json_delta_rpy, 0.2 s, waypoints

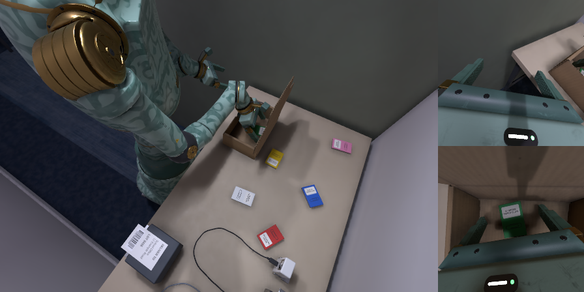R 448 -73 31, 50 -20 -84, -38 -93 0, 110. L 336 183 70, 84 15 -53, 18 -98 1, 110. Base. Camera 227 -551 765, 5 49 -87, 99 -10 1

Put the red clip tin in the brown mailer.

{"right": {"position": {"x": -12.1, "y": 0.7, "z": 27.6}, "rotation": {"roll": -0.5, "pitch": -0.3, "yaw": 0.0}}, "left": {"position": {"x": -0.6, "y": -0.1, "z": -0.1}, "rotation": {"roll": -0.4, "pitch": 0.1, "yaw": 0.1}}, "base": {"forward": 0.3, "left": 0.0, "turn_left": 0.0}}
